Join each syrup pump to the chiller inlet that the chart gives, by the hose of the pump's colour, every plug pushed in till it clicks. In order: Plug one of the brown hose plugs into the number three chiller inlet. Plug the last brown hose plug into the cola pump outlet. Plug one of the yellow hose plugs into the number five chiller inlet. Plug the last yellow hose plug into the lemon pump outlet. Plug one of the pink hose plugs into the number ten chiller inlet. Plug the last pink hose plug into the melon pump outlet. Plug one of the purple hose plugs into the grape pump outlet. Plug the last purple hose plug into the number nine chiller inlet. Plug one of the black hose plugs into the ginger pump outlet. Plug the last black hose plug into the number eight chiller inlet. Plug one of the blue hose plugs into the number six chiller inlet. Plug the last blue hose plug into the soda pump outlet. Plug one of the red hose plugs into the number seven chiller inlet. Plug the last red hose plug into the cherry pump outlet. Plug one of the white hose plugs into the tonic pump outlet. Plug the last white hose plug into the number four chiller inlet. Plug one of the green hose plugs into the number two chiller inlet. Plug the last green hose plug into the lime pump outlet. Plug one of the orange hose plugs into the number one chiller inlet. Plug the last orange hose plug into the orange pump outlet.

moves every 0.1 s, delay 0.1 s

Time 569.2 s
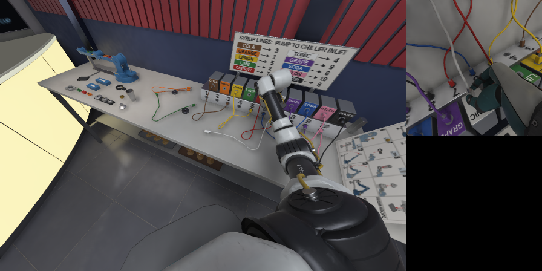C550 R597618403576557530436571529004t517532624i517557625m507546563r490544555l478542551e574598311 E475548

R480498494500498500500 B509489488
R478498493500498500500 B510488487
R478498492500497500500t500514495 B511488487
R478498492500497500500 B510489488
R479498493500498500500 B509490488
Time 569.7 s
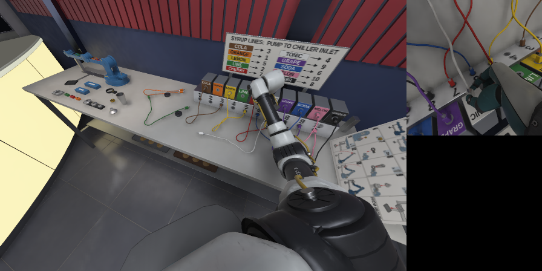C550 R588618400575557534435571526004t517532624i517557625m507546563r490544555l478542551e572602308 E475548

R481497492500498500500 B509491489
R485498493 B508492491
R489499495500499500500 B505494494
R493498497 B503496496
R497497497
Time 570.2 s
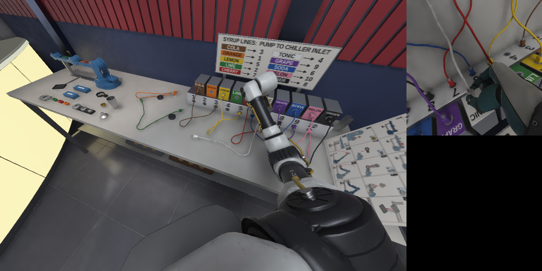C550 R580618398574557536434571524004t517532624i517557625m507546563r490544555l478542551e570605307 E475548

hold
hold
hold
hold
hold
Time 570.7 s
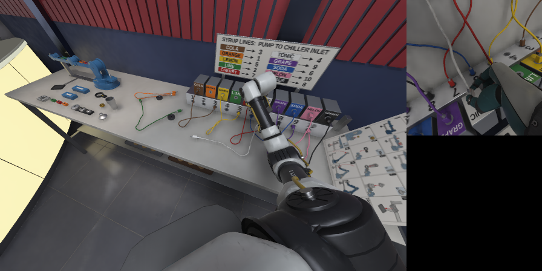C550 R579618397574557536434571524004t517532624i517557625m507546563r490544555l478542551e569605307 E475548

hold
hold
hold
R502497501498497501500
R504497505495494502500
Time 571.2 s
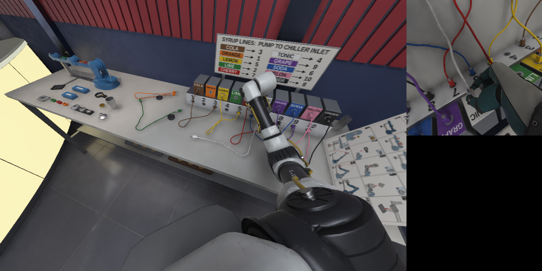C550 R579618397574557536434571524004t517532624i517557625m507546563r490544555l478542551e569605307 E475548

R505497507496495502500
R503498506
R502498504500499500500
R501497504
R501497503
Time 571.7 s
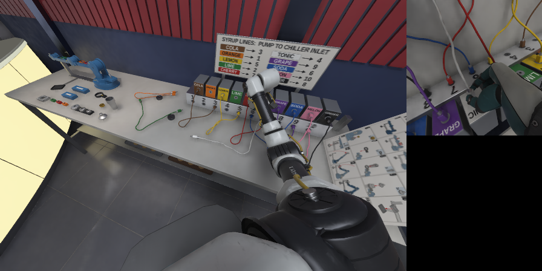C550 R581618401570560538431570517004t517532624i517557625m507546563r490544555l478542551e568602310 E475548

R501498503
R501498503
hold
R500498501t499518494i502482492
Rt499521492i503478490
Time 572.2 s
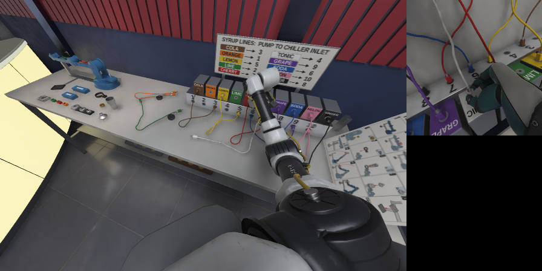C550 R581618403570560538431570517004t517533624i517557625m507546563r490544555l478542551e567601312 E475548

R501498501t500524491i505475489
Rt501527488i506473486
Rt501530487i505470484
Rt501531486i506468483
Rt501532485i507467481
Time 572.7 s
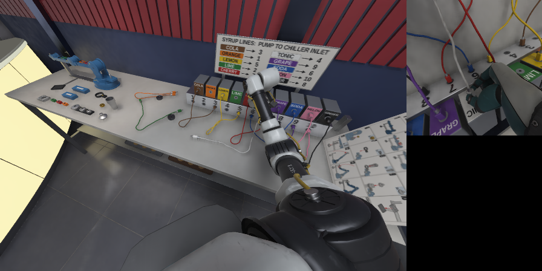C550 R581618403570560538431570517003t517533623i516557625m507546563r490544555l478542551e567601312 E475548

R501498501499499500500t502533484i507466480
R502497502498498501500
R502497504497496501500
R503497505497496501500t501533484
R503497504497496501500
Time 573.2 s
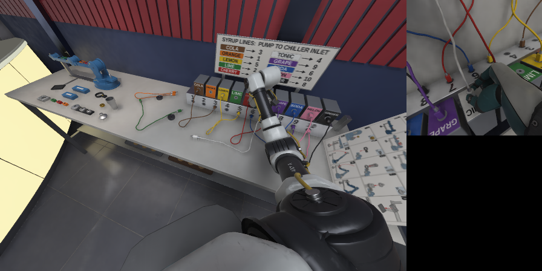C550 R582618404568562538430570512003t517534623i516557625m507546563r490544555l478542551e566600314 E475548

R503497505497496502500
R504497505497496501500
R504497506498497501500
R504498506499498500500
Rt498532485
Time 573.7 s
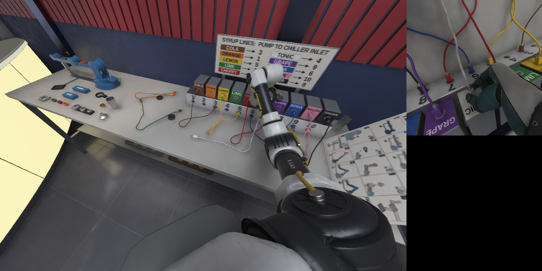C550 R583617405565566538427568504002t519534623i516557625m507546563r490544555l478542551e565597317 E475548

Rt501532485
hold
hold
hold
hold
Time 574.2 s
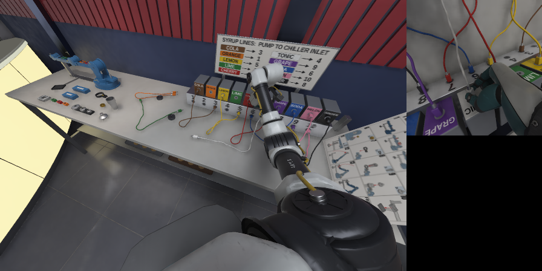C550 R583618405564566538427569503002t520535623i516557625m507546563r490544555l478542551e565596317 E475548

R503498505500499500500
R504498506499498500500
R504498507499497501500
R504498505499497501500
R505498506499497500500
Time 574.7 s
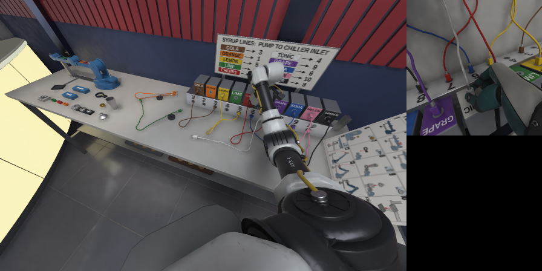C550 R583618406562568538426568500002t521535623i516557625m507546563r490544555l478542551e564595318 E475548

R505498507498498500500t498531485
R505498507499498500500
R506498508500498500500
R505499507500499500500
hold
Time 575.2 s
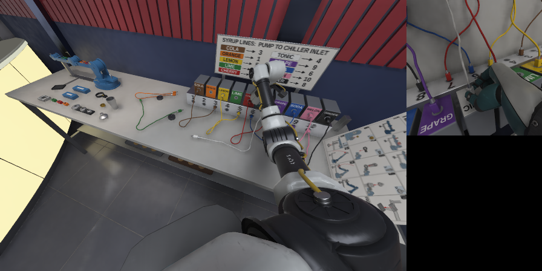C550 R584617407560570538426567495000t522537622i516559626m507546563r490544555l478542551e563592321 E475548

R504499506
hold
hold
R502500504506504498500t498515494i504480492
R501501502510509496500t499500500i500499500
R499502499512512495500t500498500i499502500
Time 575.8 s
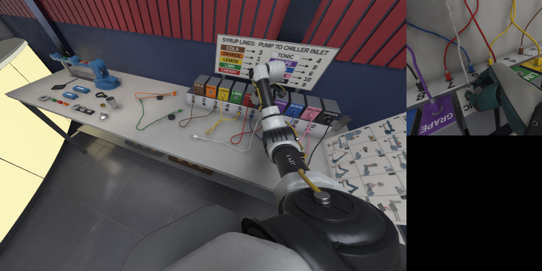C550 R584617407561569538426567497000t524538622i516560626m507546563r490544555l478542551e563593321 E475548

R497502497511511496500t499496500i498503499
R497501497507507497500t497492501i499507499m500500502r500499502l500499502
R497498497503503499500t494491501m500498506r500497504l501497504
R494493496t493492502i500503500m500499504r500498506l500499506
R489488494500501500500t495497501m499499506r500499503l501499505
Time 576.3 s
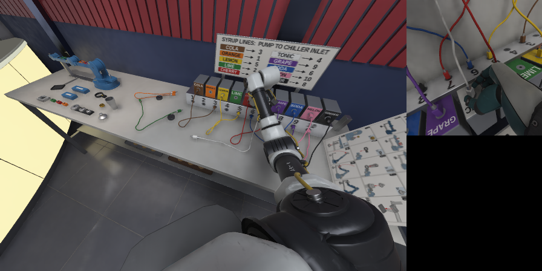C550 R583618406570560538431570516012t520529623i515567625m507545565r490542558l478540553e565600314 E475548

R481481491t498500501m499501504r500500502
R474476489500499500500t499501500r500500502l500500502
R463471487498491504500m500500502l500500502
R452471486496481508500m500500502r500500502
R444479490497474511500r500500502
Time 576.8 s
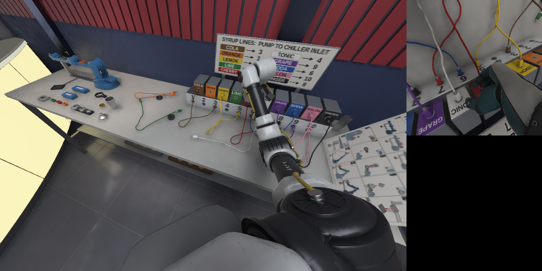C550 R569608401565563542427568510015t515526624i515568625m506544572r490541563l478539559e561600315 E475548

R439492495498472512500m500500502r500500502
R436500497498471514500
R437502495498470514500r500499501
R437502490499470514500m500499501r500499501
R437502485499469515500
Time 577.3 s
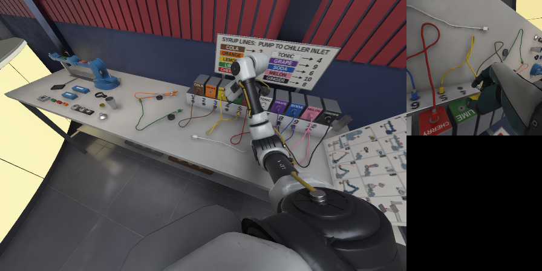C550 R538606400524574562420551470015t515526624i515568625m506544574r490540566l478539559e555601317 E475548

R440503480498469516500
R443505476497468516500
R447514471495470516500
R451525469493473515500
R458537468490477514500
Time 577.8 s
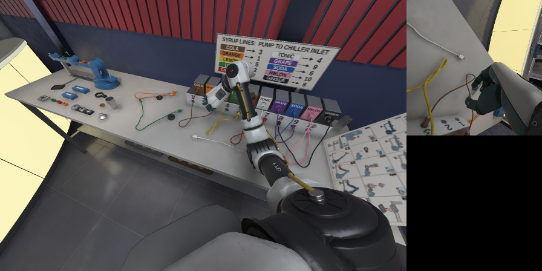C550 R507610389472577558436529429015t515526624i515568625m506543574r490540566l478539559e551604316 E475548

R464543469489481512500
R471550470488484511500
R476551473489487509500
R485543480491491506500
R492530488494495504500
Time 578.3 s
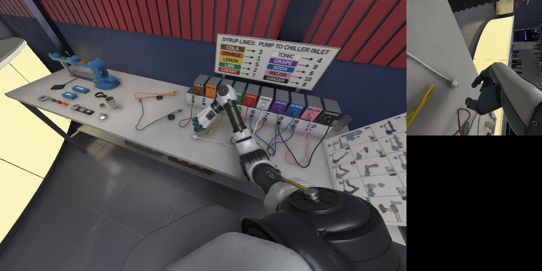C550 R491634374444577531456504410015t515526624i515568625m506543574r490540566l478539559e545612309 E475548

R497515495
hold
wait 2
R500498498
R500499498
R500505498
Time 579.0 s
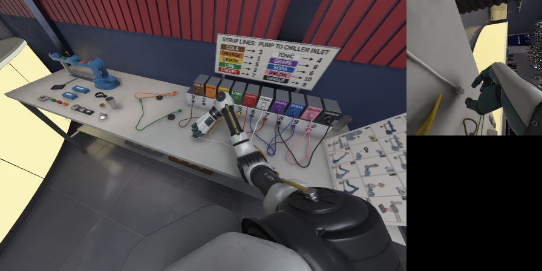C550 R489640372441577526459500409015t515526624i515568625m506543574r490540566l478539559e543614308 E475548

R500511499501501499500
R499515498
R499514499
R500510499
R500506499
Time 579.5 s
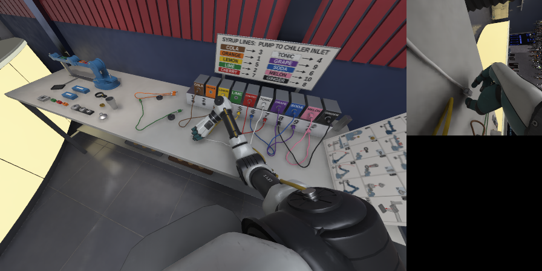C550 R489646372442577527458500409015t515526624i515568625m506543574r490540566l478539559e543615306 E475548

R500502499500500500500
hold
hold
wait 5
Rt500504500i500495500
R499499499
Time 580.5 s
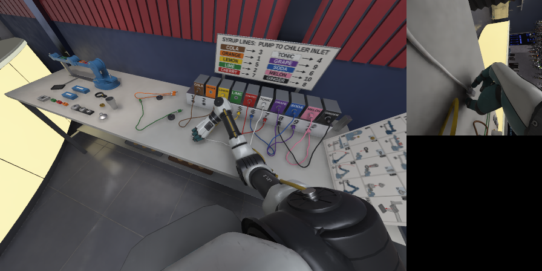C550 R489648372442577527458500409014t515526624i515567625m506543574r490540566l478539559e542615306 E475548

Rt500504500i500495500
Rt499504500i500495500
Ri501494500
Rt500504500i501494500
Rt501500500i500497499
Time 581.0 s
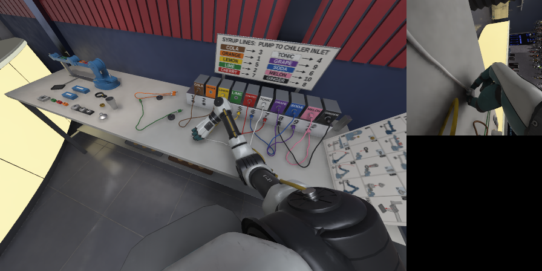C550 R489648372442577527458500409005t515532624i516561626m506543574r490540566l478539559e542615306 E475548

Rt501513496i502486495m500500498r500500499l501500499
Rt503525490i505475488m500500497r500500497l501500497
Rt502521492i504479491m500500497
Rt502517494i503483493m500500497r500500497l501500497
Rm500500497r500500497
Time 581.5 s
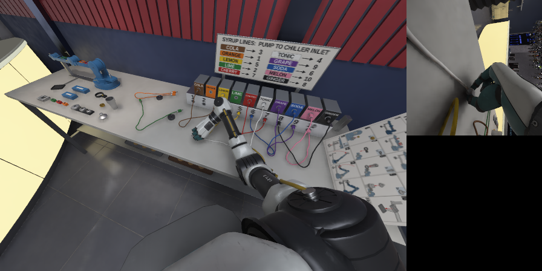C550 R489648372442577527458500409002t515534624i516558625m506543572r490540563l479539557e542615306 E475548

Rt502520493i503479492m500500497r500500497l500500498
Rt502515495i503484494m500500497r500500497l500500498
Rt502518493i502481492m500500497r500500497l500500498
Rt503522492i502478490m500500497l500501498
R500494499500501500500t503524491i504476489m500500497r500501498
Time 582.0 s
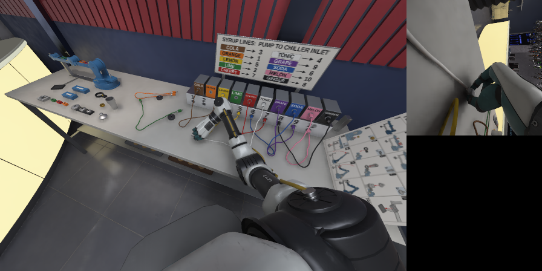C550 R489648372442577527458500409002t515534624i516558625m506544567r491540559l479540553e542615306 E475548

R500482500t503520493i504480492m500500497l500501499
R502467503501505499500t502515495i503485494m500501498l500501499
R506454509503512498500i501484494r499501499
R512448515504518498500t502516495i500483493m500501499l500501499
R517447520505522498500t502515495i501484494r500501499
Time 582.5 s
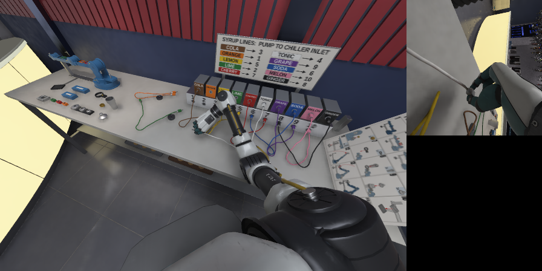C550 R491635375447577535448503415003t515534624i517558626m506544563r490541557l478541551e546614307 E475548

R521450523505524499500r500502499
R524453524505526500500t502517494i503483493
R528459525505528501500t503520493i504479492
R534467525504530501500t502517494i503483493
R540479525502532502500t503520493i502479491
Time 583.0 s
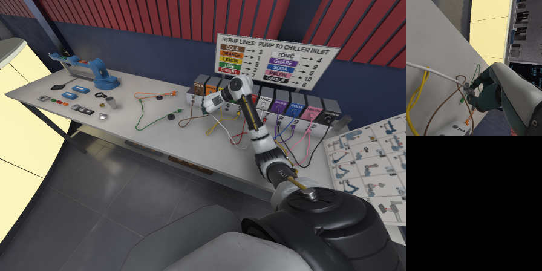C550 R505612388470574560416509446003t515534624i519558626m506545562r490543556l478542551e559609309 E475548

R544495524500533503500t503523491i501476489
R545509524498533503500t504527489i505473487
R543522522496532504500t505530487i506470485
R540531522496531506500t505533484i506468482
R533540521497529507500
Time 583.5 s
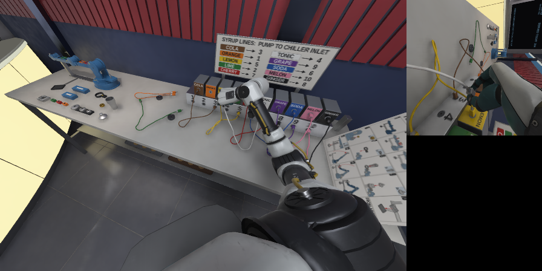C550 R528615401502576565400503499002t516534624i516558625m506545562r490543556l478542551e572606304 E475548

R523546521498527506500
R509551521498523505500t504532485
R497548519499520502500
R490535515499515497500
R488519510499510494500t504533484i507465481
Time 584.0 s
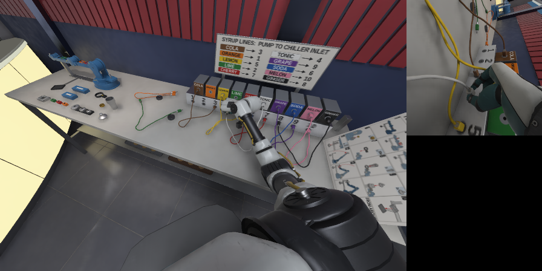C550 R536638412520579557408495539002t515535624i516558626m506545562r490543556l478542551e564614300 E475548

R492507504
R496502500499501498500
R499499498t503528488i506470485
Rt502521493i504477491m500501499r500501499
Rt501516495i503482493
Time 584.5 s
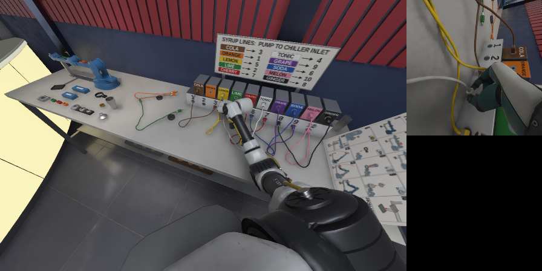C550 R534641414527579555410500544002t515535624i516558626m506545562r490543556l478542551e554617302 E475548

R499499501501499499500i503481493
R499499505501498499500m500500501
R500499507500498500500
R501499506
R502497505
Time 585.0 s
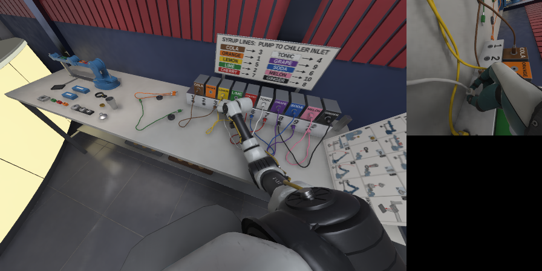C550 R534642416526579555409501542003t514534624i517558626m506546562r490544555l478542551e553616303 E475548

R502498504
R501498504
R501498503
R501497504t503521493i503478491
R502498504t502525491i503475489r500500501
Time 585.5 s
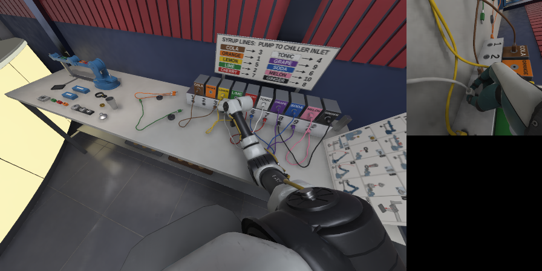C550 R535641418526579555409500542003t515533624i517558626m506546562r490544555l478542551e553614306 E475548

R503498504t503528489i506472487
Rt502531486i506469484
Rt503534484i507466482
Rt503536483i507465481
Rt503535483
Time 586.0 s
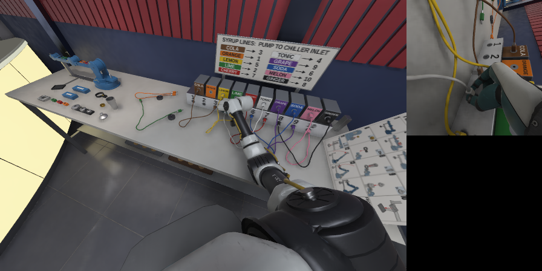C550 R535641419526579555409500542003t517534624i516557626m506546562r490544556l478542551e553614307 E475548

R502498502
R500498497
R499498493
R497499489
R495498489t503530487i506469484r499500499
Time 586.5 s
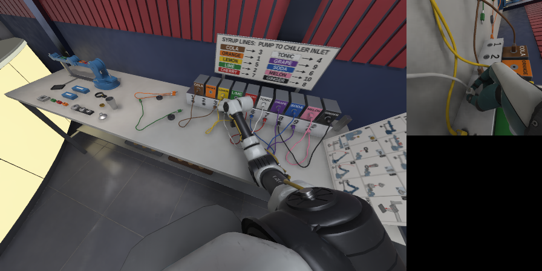C550 R534641417526579556409500542003t516534624i516558626m506546562r490544556l478542551e553615305 E475548

R496498491t502522492i504476490m500500499
Rt501519494i503480492
Rt501518494i503481493
Rm500500501
hold
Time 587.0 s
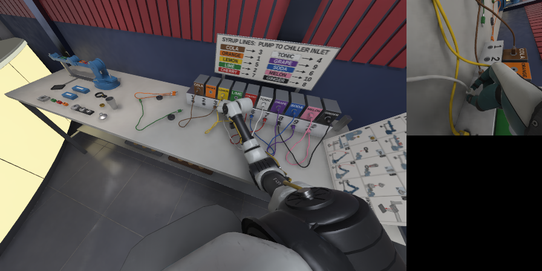C550 R534641415526579555409501542003t515534625i516558626m506546562r489543556l478542551e554616303 E475548

R500498500501500500500
R500497502502499499500
R501497504
R501497505
R502498505
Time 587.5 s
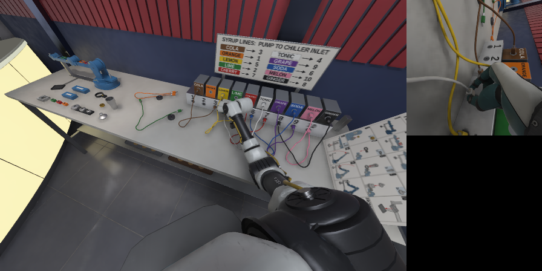C550 R534641416526578557409501541003t514534624i518558627m506546563r489543556l478542551e554616303 E475548

R502498505
R501497504
R501497503
R501498504t502521492i502477490
R502498505t503525490i503473488
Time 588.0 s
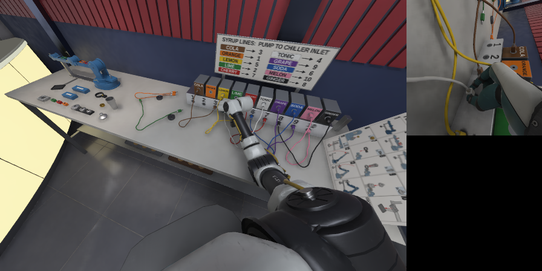C550 R535641418526578557409501541003t515534624i518558627m506546563r489543556l478542551e553614305 E475548

Rt502528489i503470486
Rt502531486i504468483
Rt503534484i506465481
Rt503536483i506464480
hold
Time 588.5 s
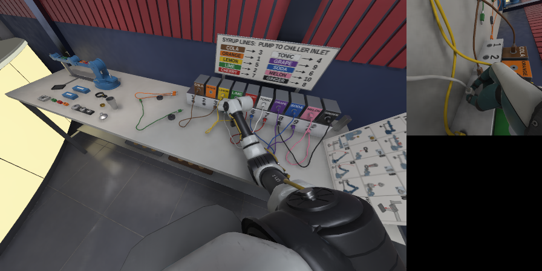C550 R535641419526578557409500541003t516534624i517557626m506546563r489543556l478542551e553614306 E475548

R503498502
R501498498
R499498493
R497498490
R495498489t504531486i506468484
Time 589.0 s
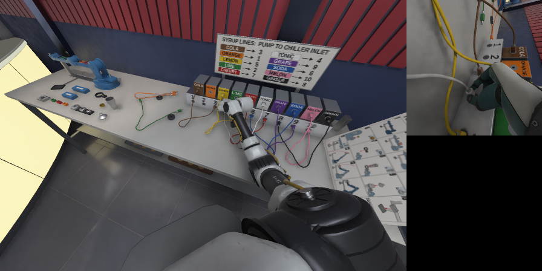C550 R534641417526578557409500541003t515534625i516557626m506546563r489543556l478542551e553615304 E475548

R496498492t504527489i505472487
Rt502520493i503479491m500500499
Rt502519494i503480492
Ri499480492
Rt505518494
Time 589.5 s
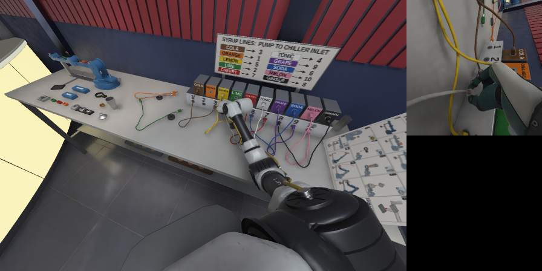C550 R533641415526578557409500542002t512535624i521557627m507546562r489543556l478542551e554616302 E475548

Rm500500501
hold
R499498498
hold
hold
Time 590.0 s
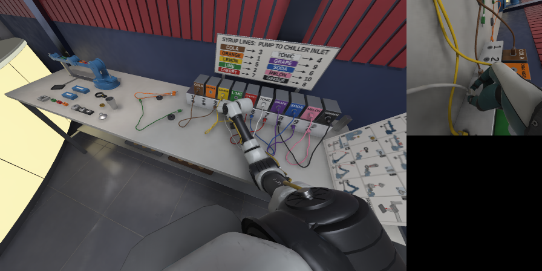C550 R533641415526578557409500541003t512533625i516557626m507546563r489543556l478542551e554616302 E475548

R499498499501504503500
R500498499501508505500
R500498499501509506500
R500497500501509506500
R499497500501506504500
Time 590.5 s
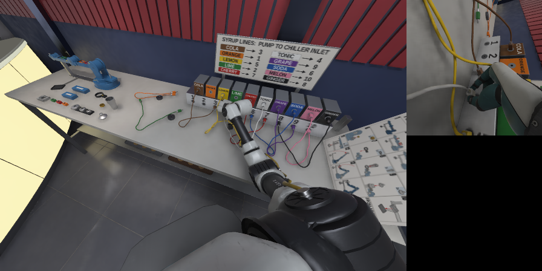C550 R534641415526579555413494550003t513533625i516557626m507546563r489543556l478542551e554617301 E475548

hold
hold
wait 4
R500498499500499500500
R501498499500498500500
R502498502500498500500
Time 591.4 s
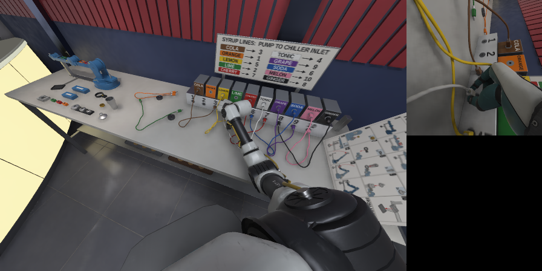C550 R533641415526579555415492553003t513533625i516558626m507546563r489543556l478542551e554618301 E475548

R502498504
R501498505
R501497504
R501498504
R501498503
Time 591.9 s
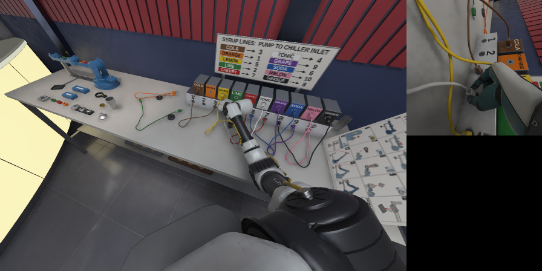C550 R534641417525580555414492551003t513533625i516558626m507546563r489543556l478542551e554616302 E475548

R501498503
R501498502t504521493i504478492
R501498502t504525491i505475489
Rt504528489i505472487
Rt504532487i506469485
